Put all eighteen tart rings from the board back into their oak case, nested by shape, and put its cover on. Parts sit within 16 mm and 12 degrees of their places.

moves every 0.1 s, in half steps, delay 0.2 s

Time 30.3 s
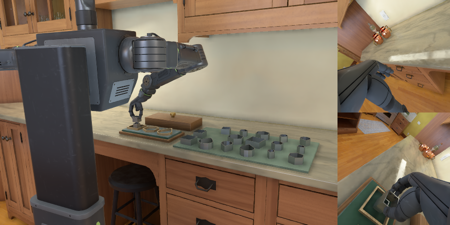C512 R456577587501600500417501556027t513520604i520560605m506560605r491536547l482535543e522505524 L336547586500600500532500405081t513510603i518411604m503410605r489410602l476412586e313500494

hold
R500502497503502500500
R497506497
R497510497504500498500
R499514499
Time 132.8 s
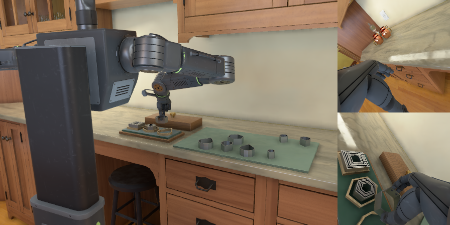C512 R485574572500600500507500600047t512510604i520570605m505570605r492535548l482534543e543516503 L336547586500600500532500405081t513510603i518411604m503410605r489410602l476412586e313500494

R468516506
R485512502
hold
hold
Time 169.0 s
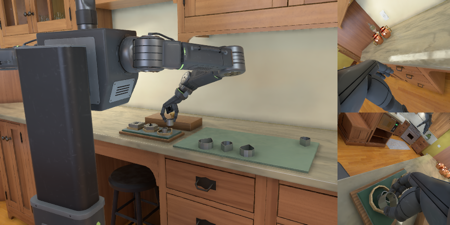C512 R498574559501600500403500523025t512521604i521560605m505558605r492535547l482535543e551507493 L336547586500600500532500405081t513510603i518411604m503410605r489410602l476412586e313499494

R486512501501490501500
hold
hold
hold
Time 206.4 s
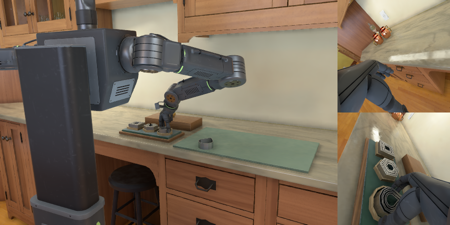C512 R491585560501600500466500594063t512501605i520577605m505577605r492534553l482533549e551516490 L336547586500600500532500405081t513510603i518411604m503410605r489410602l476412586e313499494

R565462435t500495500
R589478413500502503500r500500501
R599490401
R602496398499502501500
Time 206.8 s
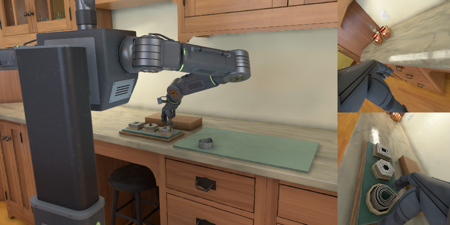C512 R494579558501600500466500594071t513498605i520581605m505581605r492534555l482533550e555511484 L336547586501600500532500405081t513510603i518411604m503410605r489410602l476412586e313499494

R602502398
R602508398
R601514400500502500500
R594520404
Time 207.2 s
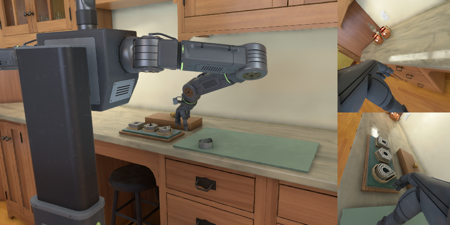C512 R512577540500600500467500594074t513496605i520583605m505582605r492534555l482533550e560507461 L337547585500600500532500405081t513510603i518411604m503410605r489410602l476412586e313499494

R583524416
R565522435
R548518454
R527512473
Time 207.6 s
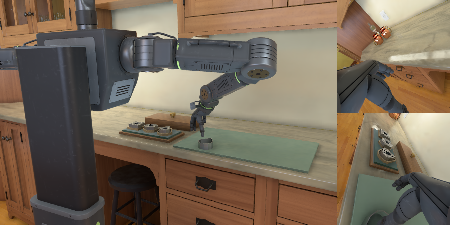C512 R527580525500600501467499594074t513496605i520583605m505582605r492534555l482533550e558504440 L337547585500600500532500405081t513510603i518411604m503410605r489410602l476412586e312499494

hold
hold
hold
hold
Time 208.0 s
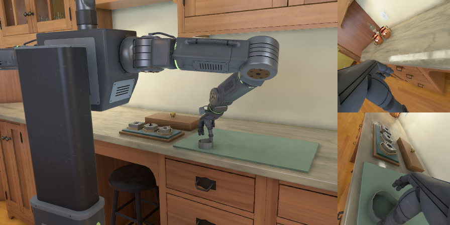C512 R533583519500600501467499595074t513496605i520583605m505582605r492534555l482533550e556504434 L337547585500600500532500405081t513510603i518411604m503410605r489410602l476412586e312499494

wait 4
R499498499
hold
hold
hold
R500510497
R501520496
R503528497
R503528497t500502500i500497500m500497500
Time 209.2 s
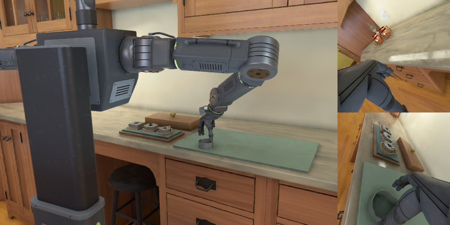C512 R533583519500600500467500595074t513496605i520583605m505582605r492534555l482533550e556504434 L337547585500600500532500405081t513510603i518411604m503410605r489410602l476412586e312499494

R501524499500502500500t500508500i500491500m500492500
R501516499t500511500i500488500m500488500
Rt500511500i500489500m500489500
Rt500502500i500499500m500499500
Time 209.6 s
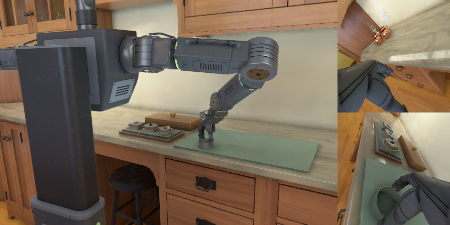C512 R534587519500600500467500595071t513497605i520581605m505581605r492534555l482533550e557504436 L337547585500600500532500405081t513510603i518411604m503410605r489410602l476412586e312499494

Rt500511500i500496500m500497499r500500498l501501499
Rt501521499i499492500m500493499l501500498
Rt502524498i499489500m500490498r500500497
R499500499t502525497i499486499m500487498l500500498
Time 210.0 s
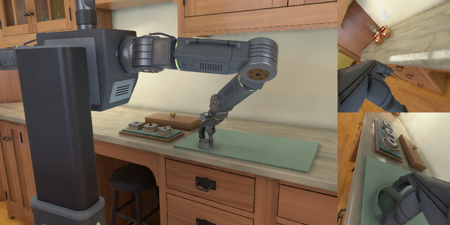C512 R534588519500600500468500595056t512505605i520573605m505573605r492534554l482533549e557505436 L337547585500600500532500405081t513510603i518411604m503410605r489410602l476412586e312499494

Rr500500498l501500498
Rr500500498
Rr500500498l500500498
R499488499
R499468499i499487499r499500498l500500498
R490442507
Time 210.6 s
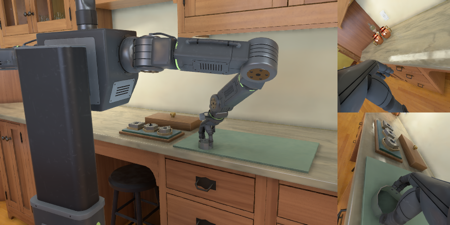C512 R534588519500600500468500595054t512506605i520573605m505573605r492534551l483533546e557505436 L337547585500600500532500405081t513510603i518411604m503410605r489410602l476412586e313499494

R474420525
R451422547500498500500r500501498l500501499
R428444569e520494576
R411468584e523496614
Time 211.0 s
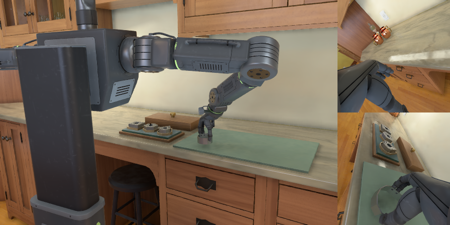C512 R533583519500600500468500595054t513506605i520573605m505573605r491534549l482533544e556503434 L337547585500600500532500405081t513510603i518411604m503410605r489410602l476412586e312499494

R403486593500498500500
R400494596
R398496596501498501500
R399498595
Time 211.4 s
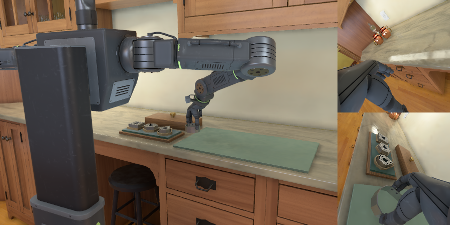C512 R520574532500600500467500594054t513506605i520572605m505573605r492535548l482534544e560503449 L337547585500600500532500405081t513510603i518411604m503410605r489410602l476412586e312499494

R399498592501498501500
R409500584503498500500e470520624
R421504571e466514607
R440510553503498500500e471514579
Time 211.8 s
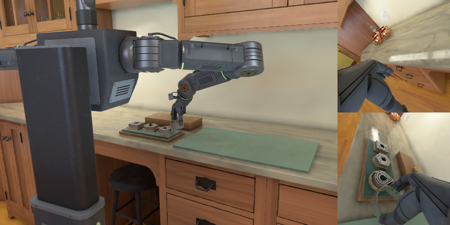C512 R504574548500600499466501594054t513506605i520572605m505573605r492535548l482534544e558506473 L337547586500600500532500405081t513510603i518411604m503410605r489410602l476412586e313499494

R459516536
R477518519
hold
hold
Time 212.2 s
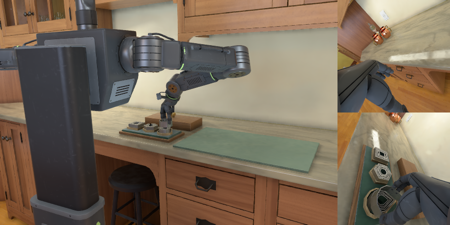C512 R493575559500600500465500594054t513506605i520572605m505573605r492535548l482534544e553508488 L336547586500600500532500405081t513510603i518411604m503410605r489410602l476412586e313499494

hold
hold
hold
hold
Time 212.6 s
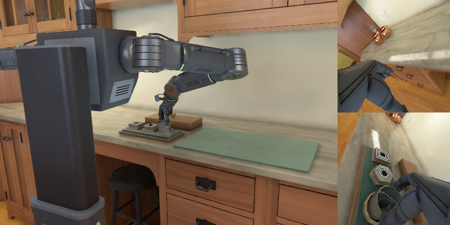C512 R491577560500600500465500594054t513506605i520572605m505573605r492535548l482534544e552510490 L336547586500600500532500405081t513510603i518411604m503410605r489410602l476412586e313499494

hold
R503498497
hold
R503498497
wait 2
R501502499
R501506499
R501510499500498500500
R501514499
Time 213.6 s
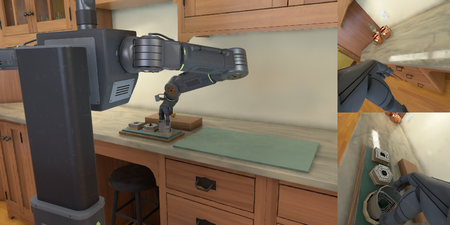C512 R492577560500600500465500594054t513506605i520572605m505573605r492535548l482534544e553510490 L336547586500600500532500405081t513510603i518411604m503410605r489410602l476412586e313499494

R501516499
R501516499
R500514497
R500510497
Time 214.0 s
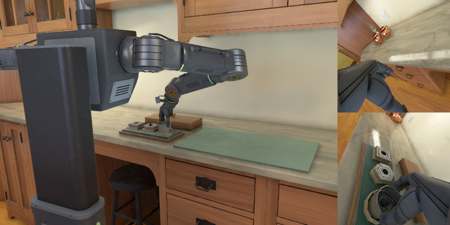C512 R492579561500600500464500593054t513506605i520572605m505573605r492535548l482534544e552511490 L336547586500600500532500405081t513510603i518411604m503410605r489410602l476412586e313499494

hold
hold
hold
hold
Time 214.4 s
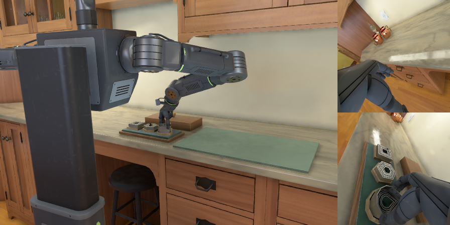C512 R492581561500600500464500593054t513506605i520572605m505573605r492535548l482534544e552512490 L336547586500600500532500405081t513510603i518411604m503410605r489410602l476412586e313499494

R503500497
R503502497499500499500
R503506497
R500508497
R500512497
R500512497
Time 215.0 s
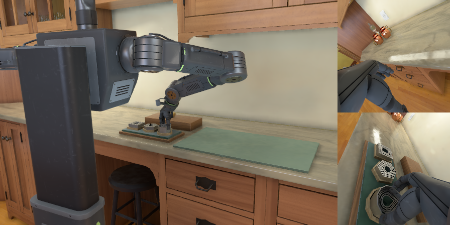C512 R492582560500600500464500593054t513506605i520572605m505573605r492535548l482534544e552512490 L336547586500600500532500405081t513510603i518411604m503410605r489410602l476412586e313499494

R500512497
R500510497
R500506497501500501500
hold
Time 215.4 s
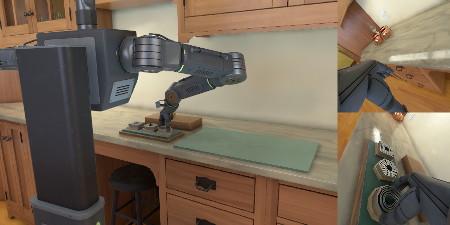C512 R492584560501600500464501593054t513506605i520572605m505573605r492535548l482534544e551514490 L336547586500600500532500405081t513510603i518411604m503410605r489410602l476412586e313499494

hold
hold
Rt502519498i499490500m499491499r500501500
Rt501506500i500497500m500497500
R501500499t500499500i500501500m500501500r500499500
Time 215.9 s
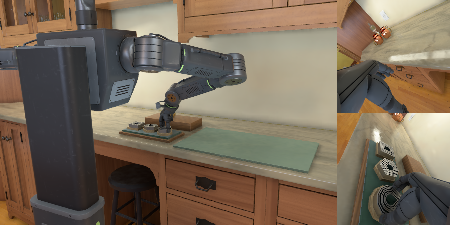C512 R492585560500600500464500593054t513506605i520572605m505573605r492535548l482534544e551514490 L336547586500600500532500405081t513510603i518411604m503410605r489410602l476412586e313499494

Rt499499500i500501500r500499500
Rt499499500i500502500m500502500
Rt500498500i500502500m500503500
Rt500495500i500506500m500506500r500500501l500500501
Rt500495500l500499503
Rt500497500r500500504
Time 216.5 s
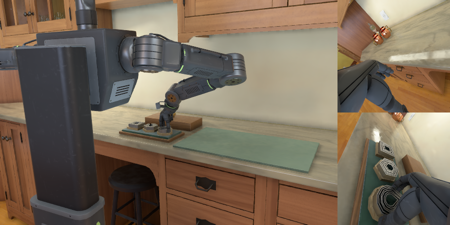C512 R492585561500600500464500593061t513502605i520575605m505576605r492534548l482534544e551514490 L336547586500600500532500405081t513510603i518411604m503410605r489410602l476412586e313499494

Rl500499505
hold
Rr500500502
R500492497
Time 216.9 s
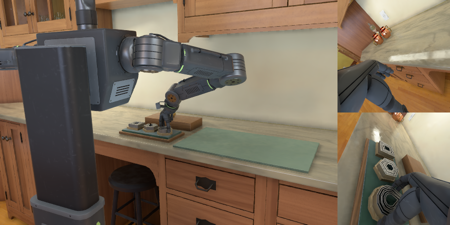C512 R492585561500600500464500593069t513498605i520580605m505580605r492534552l482533548e551514490 L336547586500600500532500405081t513510603i518411604m503410605r489410602l476412586e313499494

R501472499r500500502
R503452506500502500500t500501500i500497500m500497500r500500503l501500501
R508438535500510500500t500507500i500492500m500491500
R513436572500520500500t500511500i500489500m500489500e483462545
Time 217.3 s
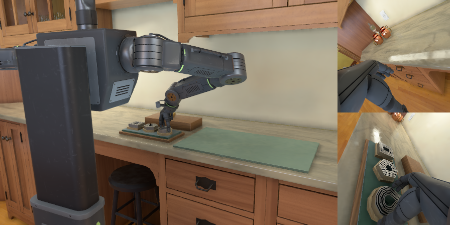C512 R492583561500600500464500593069t513498605i520580605m505580605r492534554l482533550e552514490 L336547586500600500532500405081t513510603i518411604m503410605r489410602l476412586e313499494

R518452604500528500500i500495500m500495500
R523468625500534500500t500503500i500496500m500496500
R524480634500538500500t500502500i500498500
R527488636501538499500t500503500i500497500m500497500l500500499
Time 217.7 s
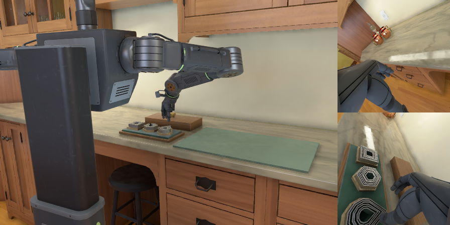C512 R494574572500600500475500597050t513508605i520571605m505571605r492534556l482533550e550509495 L337547585500600500532500405081t513510603i518411604m503410605r489410602l476412586e313499494

R525492638503536500500t499500500i500499500m500499500e427504585
R525498635503534500500t500503500i500497500m500498500
R523502628503530500500t500500499i500501500m500501500
R521506612504526498500i500501500
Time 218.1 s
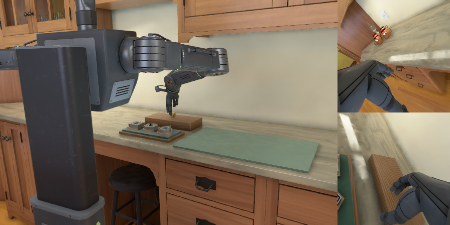C512 R498573592500600499493501600046t513510605i520569605m505568605r492534556l482533550e541509509 L336547586500600500532500405081t513510603i518411604m503410605r489410602l476412586e313499494

R518506587504520498500i500501500m500501500l500500501
R514506562504514498500
R510502534
R506502514501504499500t500500501
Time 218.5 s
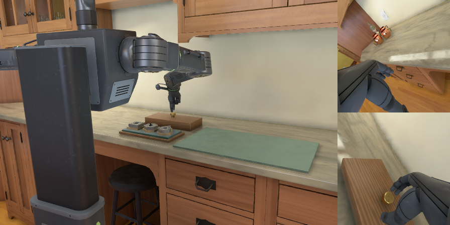C512 R501573613499600499509501600046t513510604i520569605m505569605r492534556l482533550e527511520 L336547586500600500532500405081t513510603i518411604m503410605r489410602l476412586e313499494

hold
hold
hold
hold
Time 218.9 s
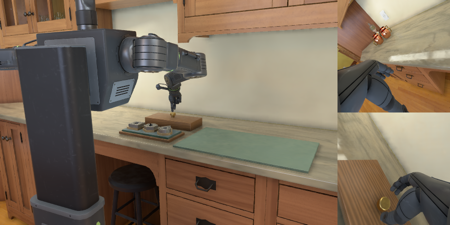C512 R502574616500600500511500599047t513510605i520569605m505569605r492534556l482533550e523512523 L336547586500600500532500405081t513510603i518411604m503410605r489410602l476412586e313499494

R500510497
R500522497
R500534497
R500540497
R500538497
